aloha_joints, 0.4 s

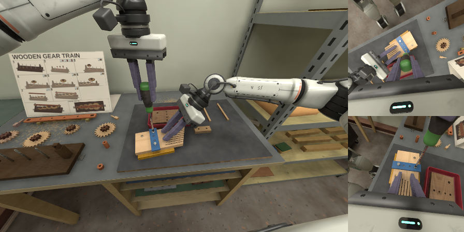R joints 93 48 -97 103 -61 54 -46, 458 -57 62, 0 65 -76, 100 1 0, 30. L joints 112 2 -84 59 107 -107 -142, 490 -10 226, 0 0 -100, 40 92 0, 31. Torso joints 307. Base. Camera 151 -19 425, 74 -17 -65, -23 -97 0
[1.963, 0.028, -1.467, 1.028, 1.859, -1.867, -2.484, 0.24, 1.626, 0.838, -1.687, 1.799, -1.062, 0.939, -0.804, 0.23, 0.307, 0.000, 0.000, 0.000]

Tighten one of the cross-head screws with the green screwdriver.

[1.998, 0.023, -1.515, 1.005, 1.909, -1.848, -1.739, 0.00, 1.620, 0.829, -1.700, 1.795, -1.078, 0.933, -0.799, 0.23, 0.306, 0.000, 0.000, 0.000]
